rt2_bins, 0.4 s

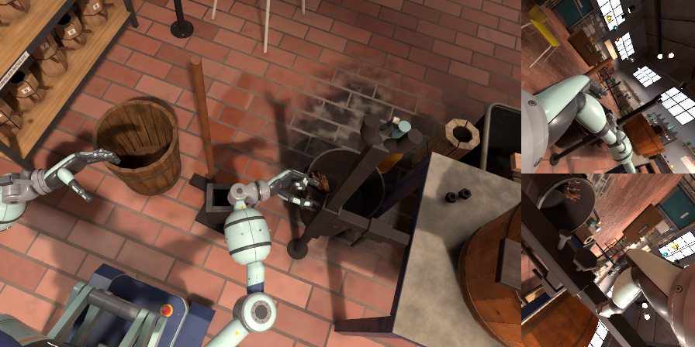R 718 -424 705, 2 -100 8, 95 0 -30, 44, tips 15 6 124, 15 88 125, 6 43 74, -10 40 66. L 492 90 849, -1 -100 8, -100 1 -3, 96, tips 15 12 123, 21 -106 124, 4 -106 125, -13 -107 122. Camera 291 -354 1719, 39 8 -92, 36 -93 7

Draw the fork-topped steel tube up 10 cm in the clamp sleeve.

0 128 97 131 139 85 124 137 128 128 128 128 128 128 128 128 128 128 128 128 128 128 128 128 128 128 0 128 128 128 128 128 128 128 128 128 128 128 128
